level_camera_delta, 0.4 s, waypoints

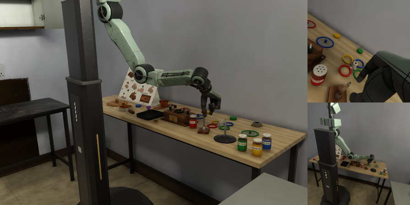R 282 455 1486, -6 99 8, 74 -1 67, 16, tips 20 31 148, 20 82 150, 7 52 90, -13 48 80. Base. Camera 1391, -1 25 97, 100 3 0

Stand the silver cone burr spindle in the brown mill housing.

R483523515499500499501t500500500i500500500m500500500r500500500 B500500500
